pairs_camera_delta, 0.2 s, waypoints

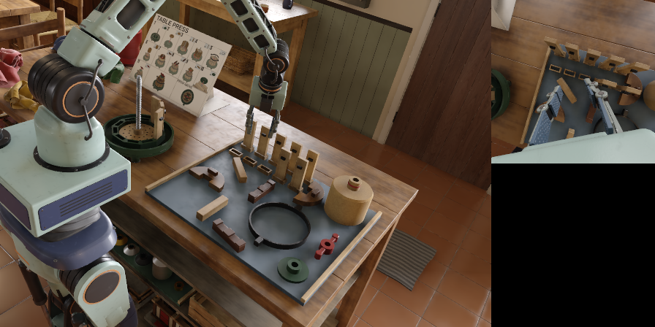R 46 -105 1311, -11 59 80, 98 19 -1, 54. Base. Camera 830, 15 -81 -56

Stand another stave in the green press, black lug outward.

position x=+36 y=+19 z=-14 rotation rx=-3.2 ry=+13.6 rz=+9.7 | base forward=+0 left=+0 turn_left=+0.0
